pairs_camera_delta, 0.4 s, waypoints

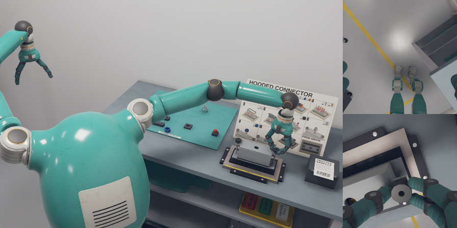R 448 147 1464, -5 84 54, 75 39 -54, 20, tips 0 -19 146, 12 18 147, -12 19 146. L -640 -168 1598, -4 84 55, 89 -22 40, 126, tips 0 75 145, 12 -74 147, -12 -74 147. Base. Camera 1031, 4 -84 -55

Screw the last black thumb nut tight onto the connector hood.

R: position x=+0 y=+1 z=+0 rotation rx=-0.1 ry=+5.4 rz=+3.6 grip=-18 thumb thumb_x=+0 thumb_y=+20 thumb_z=-9 index index_x=+0 index_y=-15 index_z=-6 middle middle_x=+0 middle_y=-14 middle_z=-5 | L: position x=+0 y=+0 z=+0 rotation rx=-0.1 ry=+0.0 rz=+0.0 | base forward=-1 left=+0 turn_left=+0.0
